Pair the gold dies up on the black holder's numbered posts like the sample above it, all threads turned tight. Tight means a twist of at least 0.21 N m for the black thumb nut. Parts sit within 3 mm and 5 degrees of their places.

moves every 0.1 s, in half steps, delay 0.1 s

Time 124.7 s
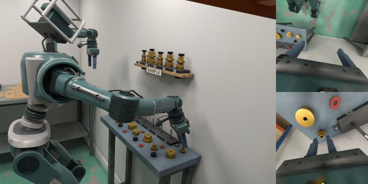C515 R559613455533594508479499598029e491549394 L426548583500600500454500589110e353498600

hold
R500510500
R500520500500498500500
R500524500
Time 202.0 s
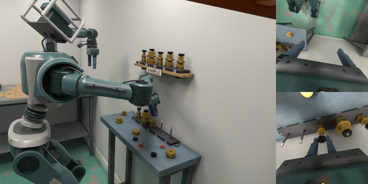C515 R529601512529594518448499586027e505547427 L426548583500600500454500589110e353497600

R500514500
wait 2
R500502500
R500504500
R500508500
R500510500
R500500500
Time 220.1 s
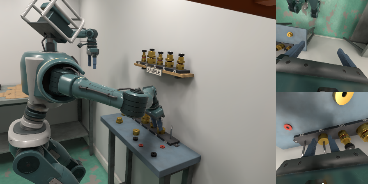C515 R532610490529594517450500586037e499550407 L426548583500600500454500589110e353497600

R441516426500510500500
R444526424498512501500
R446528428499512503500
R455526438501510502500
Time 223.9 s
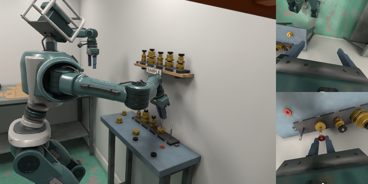C515 R539597496529594518449500586023e502545414 L426547583500600500454500589110e353497601

R500500500
hold
R500504500
R502514499
R502528499
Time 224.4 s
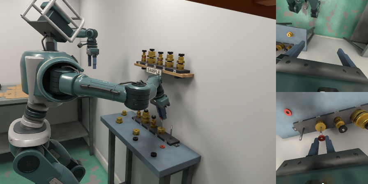C515 R539598496529594518449500586023e502546413 L426548583500600500454500589110e353497601

R500542500
R500552500
R500558500
R500546500
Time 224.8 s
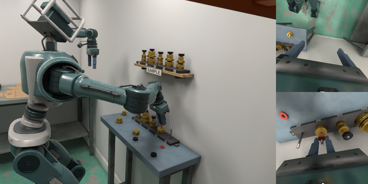C515 R539609496529594518449500586022e501550414 L426548583500600500454500589110e353497601

R500524500
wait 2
R499500498
hold
R500500500500500500510
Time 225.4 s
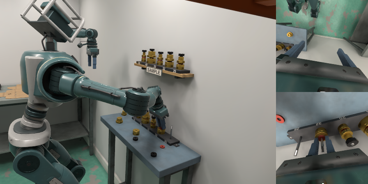C515 R539612496529594518449500586022e501551414 L426548583500600500454500589110e353497601

R500500500500500500509
hold
hold
R483494496
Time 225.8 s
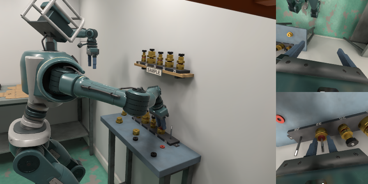C515 R539612496529594518449500586031e501551414 L426548583500600500454500589110e353497601

R453486489
R427484500500500500514
R412492526
R409500551
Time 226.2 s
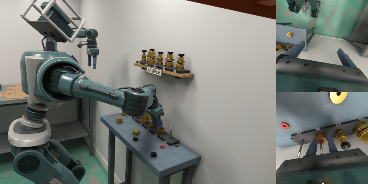C515 R529609495529594518449500586042e500551412 L426548583500600500454500589110e353497601

R409506563
R412506566e520508570
R412506566
R413506568
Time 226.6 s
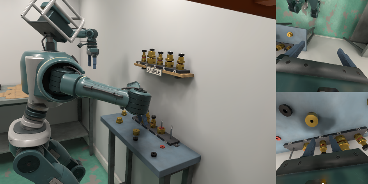C515 R511610507529594518449500586045e503552422 L426548583500600500454500589110e353497601

R413506568
R413506568
R414506567
R420506561
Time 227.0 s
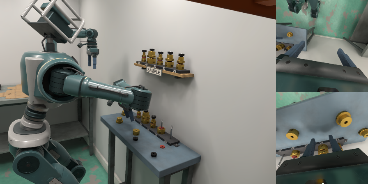C515 R491611523529594518449500586045e504556446 L426548583500600500454500589110e353497600

R433504551
R455502534
hold
R497502502
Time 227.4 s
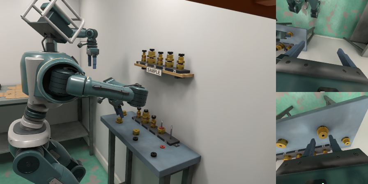C515 R478612532529594518449500586045e502558457 L426548583500600500454500589110e353497600

hold
R500500500
R501506502
R501518502500498500500
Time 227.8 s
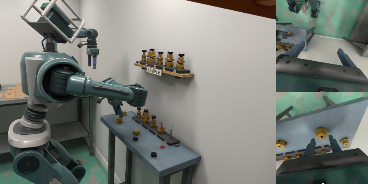C515 R478612532529594518449500586045e502558458 L426548583500600500454500589110e353497600

R500526500
R502526499
R502520499500500500460
R500510500500502500460
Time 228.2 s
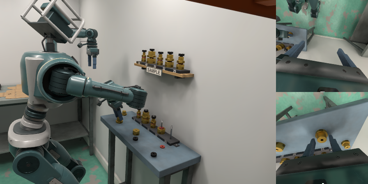C515 R478617532529594518448500585045e502560457 L426548583500600500454500589110e353497600

R500504500500502500460
R500502500
hold
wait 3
R509474495
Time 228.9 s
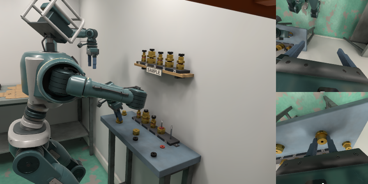C515 R478618532529594518449500586031e501561457 L426548583500600500454500589110e353497600

R519446486
R543438471
R564450456
R578460447
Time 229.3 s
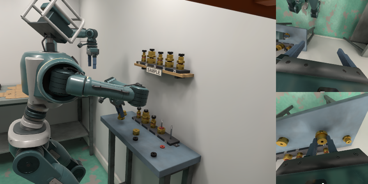C515 R485608528529594518449499586031e505554448 L426548583500600500454500589110e353498600

R580464444
R580468444
R581468445
R581468445
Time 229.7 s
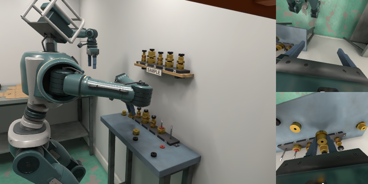C515 R500602517529594518448499586031e506550435 L426548583500600500454500589110e353498600

R579468445
R579468445
R581470445
R586476449
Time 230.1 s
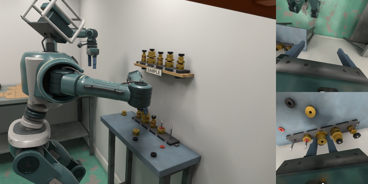C515 R519594504529594518449500586031e503545417 L426548583500600500454500589110e353498600

R588488455
R574502468
R558510480
R534508491
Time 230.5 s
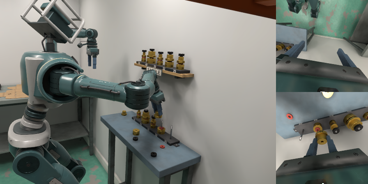C515 R536593496529594518448500586031e501545413 L426548583500600500454500589110e353497600

hold
hold
R498500501
R498502501
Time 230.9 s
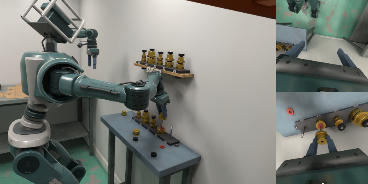C515 R539593495529594518449500586031e501545413 L426548583500600500454500589110e353497600

R498508501
R498518501
R500530500
R500542500
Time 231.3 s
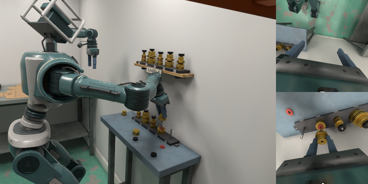C515 R539595495529594518449500586031e501546413 L426548583500600500454500589110e353497600

R500550500
R500550500
R500532500
R500512500
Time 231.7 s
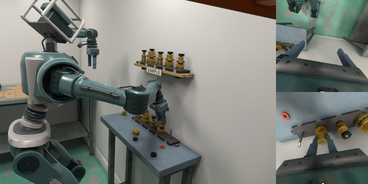C515 R539605495529594518449500586031e501550413 L426548583500600500454500589110e353497600

hold
hold
hold
R500500500500500500510
R500500500500500500509
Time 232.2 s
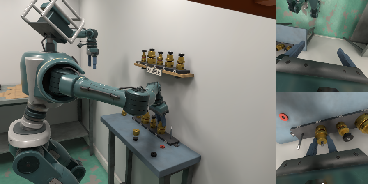C515 R539607496529594518449500586033e501550413 L426548583500600500454500589110e353497600

hold
hold
R496500498
R478494488
R455492473
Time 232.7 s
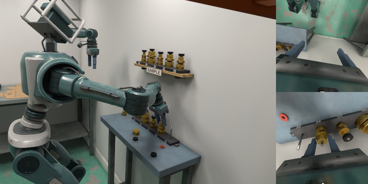C515 R538607495529594518449500586040e501550413 L426548583500600500454500589110e353497600

R436498464500502500503
R424510460500504500500
R421522459
R422532461499504503500
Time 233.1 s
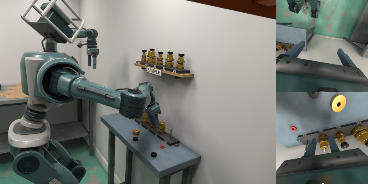C515 R524607487530594517450500587040e496551402 L426548583500600500454500589110e353497600

R424536465499504503503
R427534465500504500500
R439528469500504500500
R453522477
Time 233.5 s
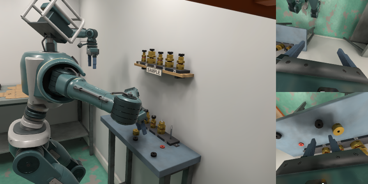C515 R509614480530594517452500588043e491553395 L426548583500600500454500589110e353497600

R474512488
hold
R500500500500502500500
hold
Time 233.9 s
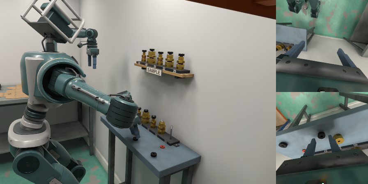C515 R504616477530594516453500588043e490553394 L426548583500600500454500589110e353497600

hold
R501512502500498500500
R503524501
R502526499500498500500
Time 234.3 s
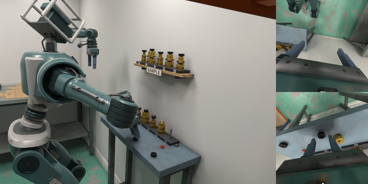C515 R504617478530594516454500589043e490554394 L426548583500600500454500589110e353497600

R500518500
R500510500
R500504500500500500460
R500500500500502500460
